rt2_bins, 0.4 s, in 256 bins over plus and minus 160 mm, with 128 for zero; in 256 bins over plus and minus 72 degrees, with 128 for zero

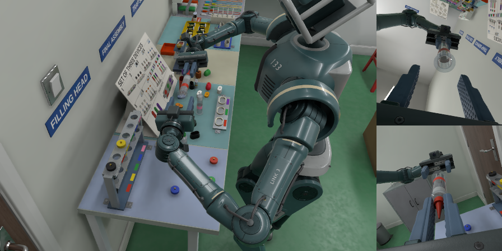R 400 -64 326, 0 100 0, 98 0 -19, 14. L 395 102 335, -2 -100 1, 99 -2 -16, 54. Base. Camera 244 899 991, 12 -72 -69, -99 -16 0

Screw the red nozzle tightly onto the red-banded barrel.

0 128 128 128 128 128 128 234 133 105 123 129 128 129 138 128 128 128
